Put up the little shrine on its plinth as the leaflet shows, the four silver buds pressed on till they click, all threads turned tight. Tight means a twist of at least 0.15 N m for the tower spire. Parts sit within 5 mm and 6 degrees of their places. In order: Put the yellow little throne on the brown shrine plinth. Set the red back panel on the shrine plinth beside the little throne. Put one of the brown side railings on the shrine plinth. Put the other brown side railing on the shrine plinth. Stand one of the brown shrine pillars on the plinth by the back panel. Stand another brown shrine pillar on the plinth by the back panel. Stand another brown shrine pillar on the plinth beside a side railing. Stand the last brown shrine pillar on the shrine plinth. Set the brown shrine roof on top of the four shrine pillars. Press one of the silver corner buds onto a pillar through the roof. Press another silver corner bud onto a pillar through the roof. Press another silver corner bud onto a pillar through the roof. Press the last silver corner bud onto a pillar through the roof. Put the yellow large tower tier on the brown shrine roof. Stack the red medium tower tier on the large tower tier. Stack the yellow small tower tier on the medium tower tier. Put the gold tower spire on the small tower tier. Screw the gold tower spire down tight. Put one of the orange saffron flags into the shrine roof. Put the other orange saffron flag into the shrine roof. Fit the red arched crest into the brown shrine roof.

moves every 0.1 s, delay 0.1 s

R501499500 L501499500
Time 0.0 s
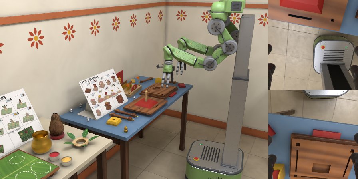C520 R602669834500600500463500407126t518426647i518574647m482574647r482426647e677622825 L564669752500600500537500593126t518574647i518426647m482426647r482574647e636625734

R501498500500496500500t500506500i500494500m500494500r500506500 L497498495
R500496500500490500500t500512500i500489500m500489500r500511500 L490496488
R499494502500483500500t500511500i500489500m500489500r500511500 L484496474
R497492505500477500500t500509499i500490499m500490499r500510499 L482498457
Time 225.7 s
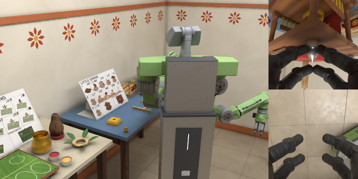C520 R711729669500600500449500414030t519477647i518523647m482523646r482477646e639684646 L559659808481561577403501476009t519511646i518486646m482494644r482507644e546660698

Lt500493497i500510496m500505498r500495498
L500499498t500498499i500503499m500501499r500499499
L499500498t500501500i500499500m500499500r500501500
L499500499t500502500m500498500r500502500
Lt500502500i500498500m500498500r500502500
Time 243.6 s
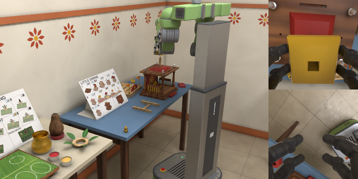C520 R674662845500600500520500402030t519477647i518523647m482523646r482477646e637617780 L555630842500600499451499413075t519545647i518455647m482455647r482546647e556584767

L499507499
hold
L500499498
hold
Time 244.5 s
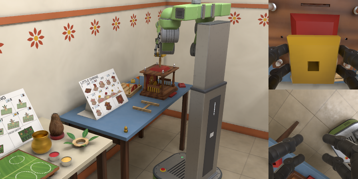C520 R674662845500600500520500402030t519477647i518523647m482523646r482477646e637617780 L556634843500600500450500414075t519545647i518455647m482455647r482546647e556587767

hold
hold
L501505496500502500500
L501511495
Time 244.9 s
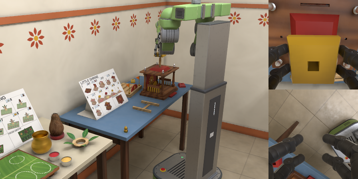C520 R674662845500600500520500402030t519477647i518523647m482523646r482477646e637617780 L556634843500600500450500414075t519545647i518455647m482455647r482546647e556587767

L501511496500501499500
L500507498
L500507499
L500507498
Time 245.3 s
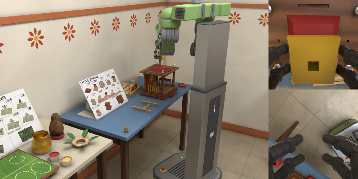C520 R674662845500600500520500402030t519477647i518523647m482523646r482477646e637617780 L556639842501600500448500415075t519545647i518455647m482455647r482546647e556591766

hold
hold
L500499498
hold
L500501498
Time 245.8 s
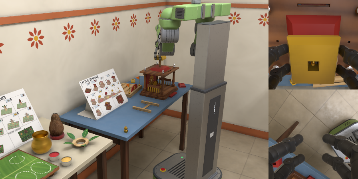C520 R674662845500600500520500402030t519477647i518523647m482523646r482477646e637617780 L556641842501600500448500415075t519545647i518455647m482455647r482546647e556592766

L500512498
L500524498
L500532498
L500533498
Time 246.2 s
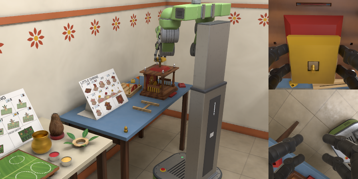C520 R674662845500600500520500402030t519477647i518523647m482523646r482477646e637617780 L556647842501600500448500415075t519545647i518455647m482455647r482546647e556595766

L500526498
L500517498
L500508498
hold
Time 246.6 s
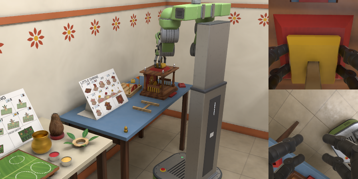C520 R674662845500600500520500402030t519477647i518523647m482523646r482477646e637617780 L556658842501600500448500415075t519545647i518455647m482455647r482546647e556601765

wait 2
Lt500493500i500510500m500511500r500489500
Lt500499500i500500501m500500501r500499500
Lt500501500i500499500m500499500r500501500
Lt500502500i500499500m500499500r500502500
Lt500502500i500499500m500499500r500502500
Lt500503500i500498500m500498500r500503500
Lt500506500i500493500m500492500r500508500
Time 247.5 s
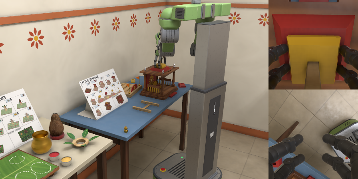C520 R674662845500600500520500402030t519477647i518523647m482523646r482477646e637617780 L556659842501600500448500415080t519548647i518452647m482453647r482548647e556601765

Li500491499m500491499r500509500
Lm500491499r500508500
Li500498500m500498500r500501500
L500499499i500501500m500501500r500498500
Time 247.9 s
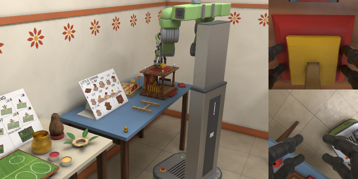C520 R674662845500600500520500402030t519477647i518523647m482523646r482477646e637617780 L556659842501600500448500415093t519553647i518444646m482444646r482557647e556602765

hold
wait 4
L500494498
L500486498
L500476498
